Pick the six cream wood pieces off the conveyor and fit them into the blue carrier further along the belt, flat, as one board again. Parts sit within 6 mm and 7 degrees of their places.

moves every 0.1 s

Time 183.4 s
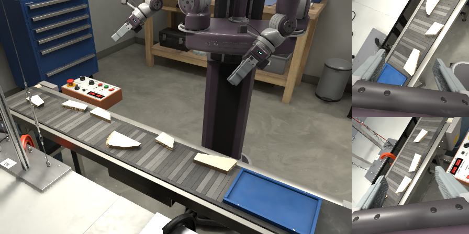C534 R429608558425559469484529594094e486507568 L542610460436572473511543590094e589502494

R501499500 L501499500
B502501504
B505504515
B510508529
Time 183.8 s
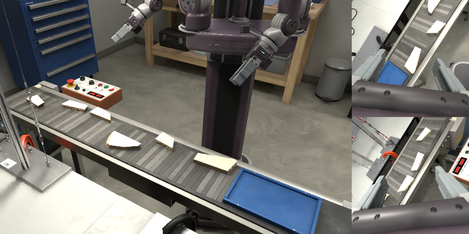C534 R429608555426559468482529594094e487507565 L544609459437572472509543590094e590502494

B516511543
L503501497 B520514554
B523517563
B525519569
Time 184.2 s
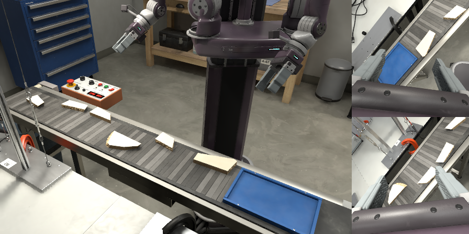C534 R439608520433559455465529589094e492507544 L569610446443572461492543590094e606502490

B525520572
B525520571
B524519568
B522517561
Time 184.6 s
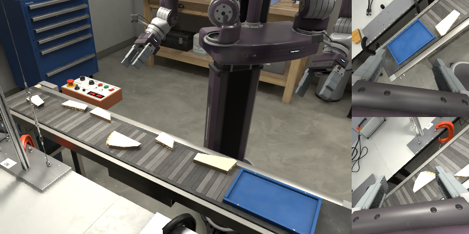C534 R458608483444559442447529580094e505507517 L601610438452572450473542587094e627502489

B519514551
B514510539
B509507526
B504503512
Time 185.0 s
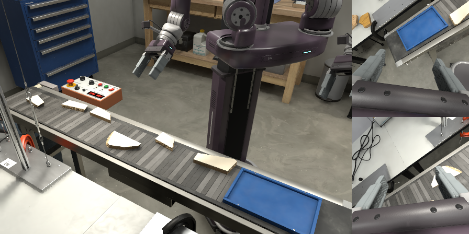C534 R470608466451559436439529574094e514507504 L617610437458572445464542583094e639502490

hold
hold
hold
hold
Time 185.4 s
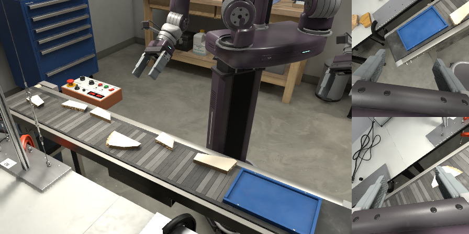C534 R469608466451559436439529574094e514507503 L616609437458572445464543583094e640502490

hold
hold
hold
hold
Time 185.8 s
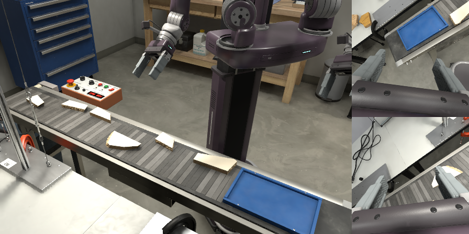C534 R470608466451559436439529574094e514507503 L616609437458572445464543583094e640502490

R501504501e500504500 L501504501e500504500
R501511500e500512500 L501512500e500512500
R501519500e499519500 L501519500e500520499
R501523500e498524500 L501523501e500523498
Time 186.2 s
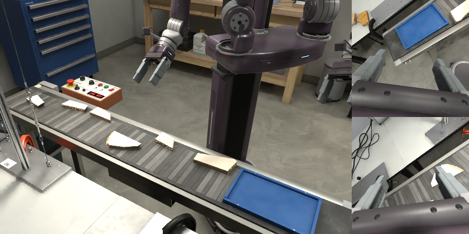C534 R470614466451559436439529574094e514512503 L616616437458572445465543583094e640508490

R500524501e497524500 L501524501e500524497
R501521501e499522500 L500522500e500522499
R501515501e505517500 L500515500e499517504
R501506501 L501506501e500509505
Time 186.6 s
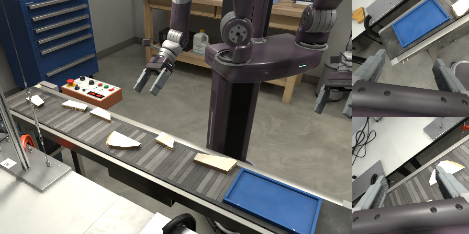C534 R470623466451559436439529574094e514521503 L616624437458572445464543583094e640517490

hold
hold
hold
hold
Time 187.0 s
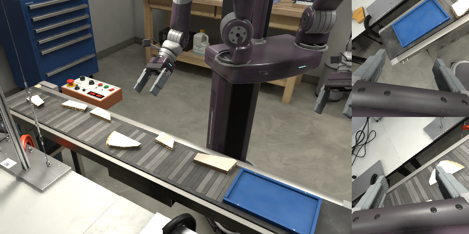C534 R470623466451559436439529574094e515522503 L616624437458572445464543583094e640517491

R498500500501502497497
R496501500502504494500
R494502500504506492500
R492504500505508491500
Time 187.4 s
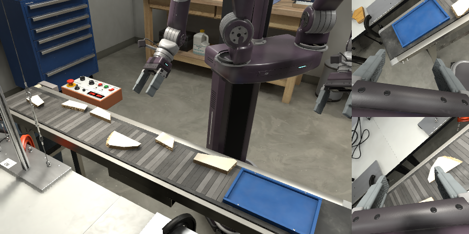C534 R467624466453566442448532579091e515520501 L616624437458572445464543583094e640517491

R490506500505510489500
R489509501506512488500
R489511501507513488500
R489513500507513488500
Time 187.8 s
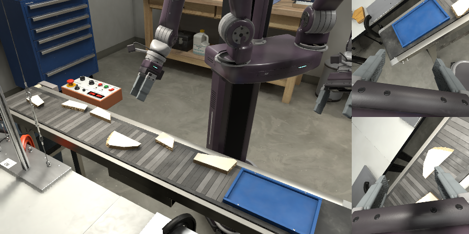C534 R463628466456577455466532588091e513519496 L616624437458572445464543583094e640517491

R489515500507513489500
R489518501507513490500
R489520501508514491500
R489521501508515492500
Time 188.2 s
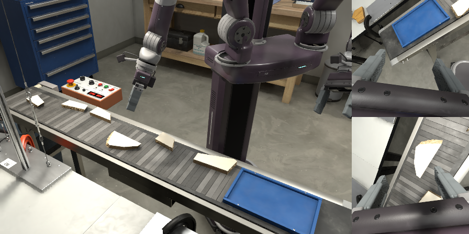C534 R457637466463589474493525597091e507522490 L616624437458572445464543583094e640517491

R489523501508515492500
R489525501508515493500
R489528501509515494500
R490529501509515494500
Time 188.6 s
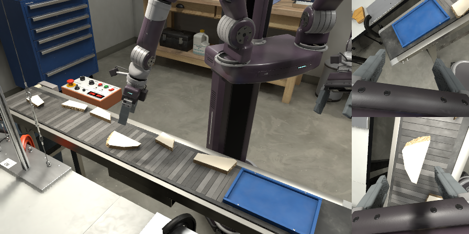C534 R452648466469595491515514598091e501533483 L616624437458572445464543583094e640517491

R490528501508514495500
R491527501507512497500
R493523502506510498500
R495517502505508499500
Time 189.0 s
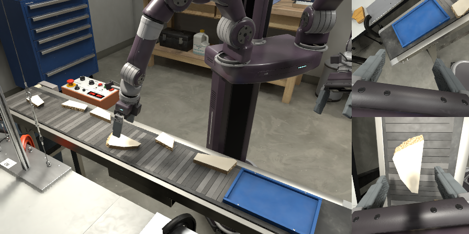C534 R448660466476597507535502594091e496546477 L616624437458572445464543583094e640517491

R497509501 L501500501
hold
hold
hold
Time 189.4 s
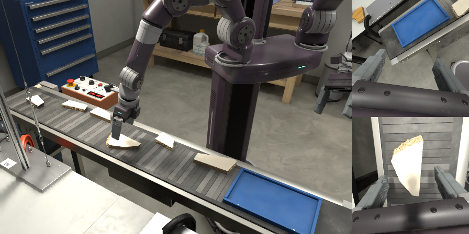C534 R447663466476597510538500593091e495549476 L616625437458572445464543583094e640517490

hold
hold
R500498501
hold
hold
R501499501
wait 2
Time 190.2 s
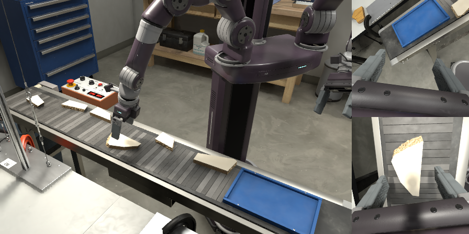C534 R447662466476597510538500593091e495549476 L616625437458572445464543583094e640517490

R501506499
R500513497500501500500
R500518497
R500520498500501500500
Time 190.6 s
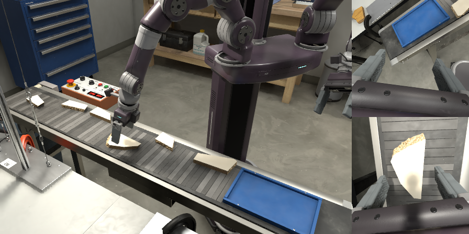C534 R447668465476597510539500592091e494553475 L616625437458572445464543583094e640517490

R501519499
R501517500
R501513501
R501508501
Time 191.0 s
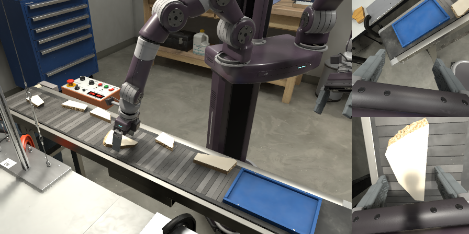C534 R447676465477597510539500592091e492560474 L616625437458572445464543583094e640517490

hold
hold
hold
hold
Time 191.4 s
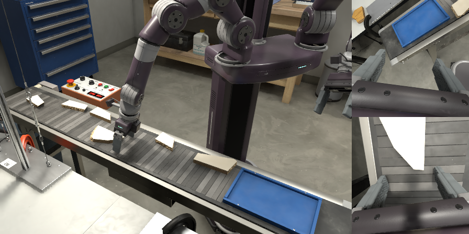C534 R447677464476597510539500592091e492561474 L616625437458572445464543583094e640517490

R500491501
R497483502
R487482507500499500500
R478487513500498500500
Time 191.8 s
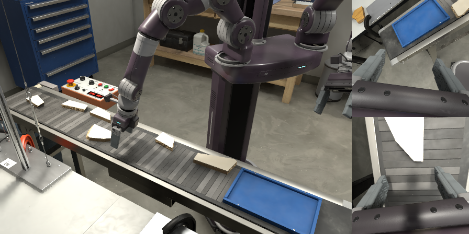C534 R446672465476597510539500592091e492557475 L616625437458572445464543583094e640517490

R472493516500498500500
R470497517500498500500
R475499514
R481498510500499501500
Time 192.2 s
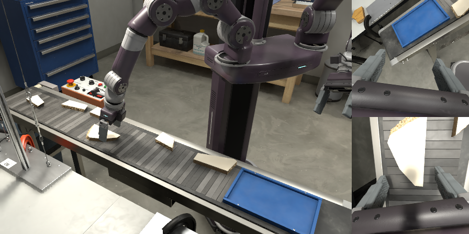C534 R432670472476597509536500593091e485558480 L616624437458572445464543583094e640517490

R490498506
hold
hold
hold
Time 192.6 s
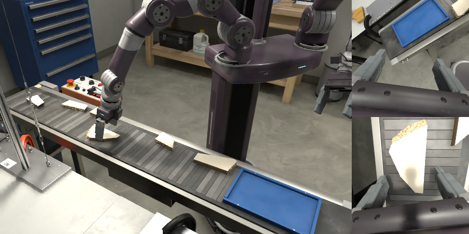C534 R430670474476597509535500593091e483558481 L616625437458572445464543583094e640517490

R495504504500499500500
R489509507
R489512506
R493512504500499501500
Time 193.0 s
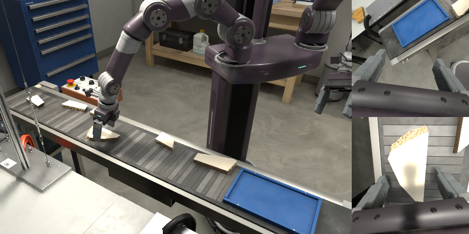C534 R426673476476597509535500594091e481563482 L616625437458572445464543583094e640517490

R497509503
R500506501
hold
R501500500
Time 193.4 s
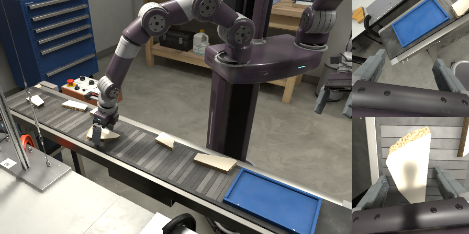C534 R425677476475596509534500594091e480566482 L616625437458572445464543583094e640517490

hold
hold
R501499501500500500460
R501499501500500500460
R501499501500500500460
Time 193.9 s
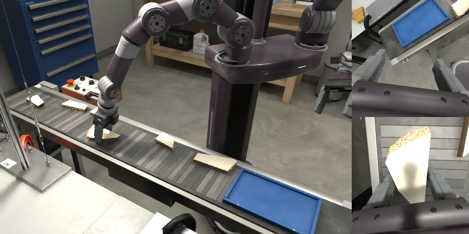C534 R425677476475596509534500594066e480566482 L616625437458572445464543583094e640517490

R501499500500500500490
R501499500500500500490
R501499500500500500490
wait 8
R501488501
R503477500
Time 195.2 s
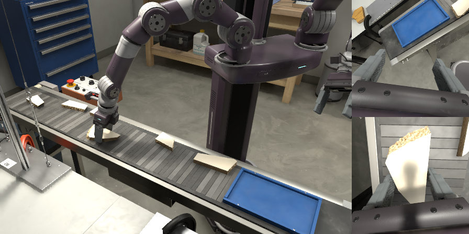C534 R425675476475596509534500594066e480564482 L616625437458572445464543583094e640517490

R511471496
R521470491
R534475485
R545482480
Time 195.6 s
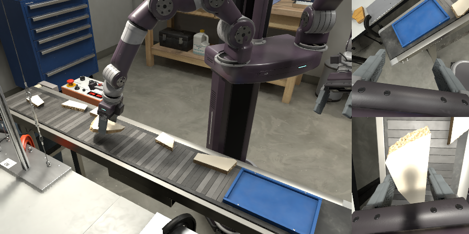C534 R434663472475596509534500594066e487552480 L616625437458572445464543583094e640517490

R550489477
R551494477
R552497477
R552499478
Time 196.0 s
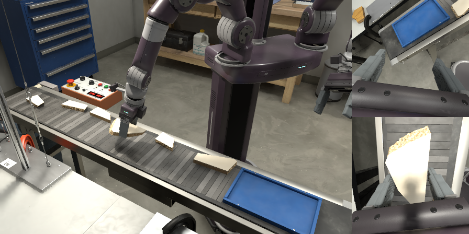C534 R455660462474596509534500594066e501545474 L616625437458572445464543583094e640517490

R552500478e534497489 Le500499500
R552500477
R552500477
R552500478
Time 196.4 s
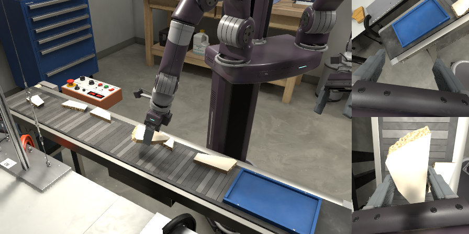C534 R475660452474596509534500594066e516544469 L616625437458572445464543583094e640517490

R552500478
R552499478
R551499478
R551500478
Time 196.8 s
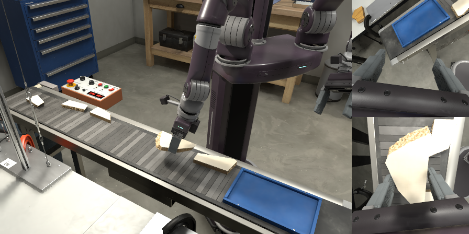C534 R497660442475596509534500594066e529543463 L616625437458572445464543583094e640517490

R551500477
R552500477499499499500
R552499477
R551499478500500499500
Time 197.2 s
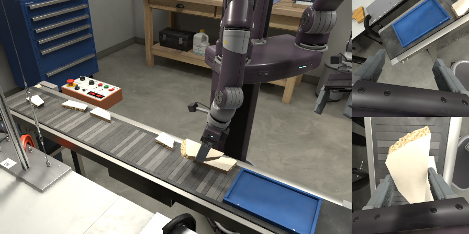C534 R522660430474596509533500594066e542544457 L616625437458572445464543583094e640517490

R551500477
R551500477
R551500477e528510491 Le500499500
R552500477
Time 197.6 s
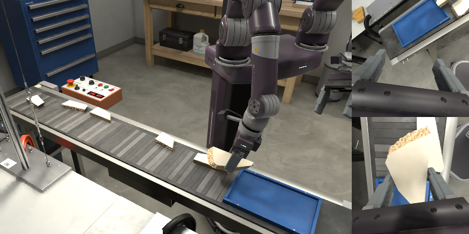C534 R544661419475596509533500594066e555547452 L616625437458572445464543583094e640517490

R552499477
R551499477
R551501477499499500500
R551503477
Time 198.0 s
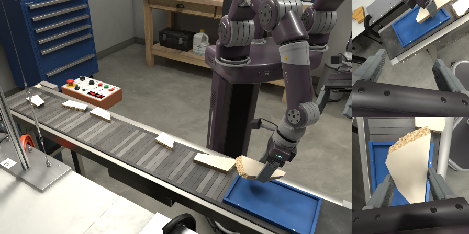C534 R566661409474596509533500594066e567553447 L616625437458572445464543583094e640517490

R547505479e528515483 Le501500500
R541507482e526514482
R531510487e520514485 Le500500499
R522511491e514514490
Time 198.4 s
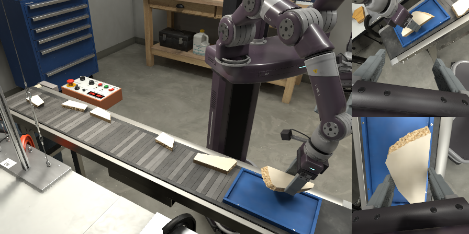C534 R584664401474596509533500594066e578559440 L617625437458572445464543583094e640517490

R511507496e507510495
R504502499e502504498
Re501501499
hold
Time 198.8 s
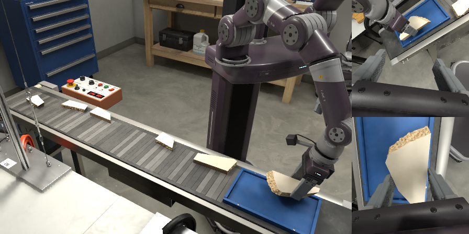C534 R587666399475596508533500595066e580562438 L616625437458572445464543583094e640517490

hold
R502501500500500499500
R504503499
R504505500499500499500
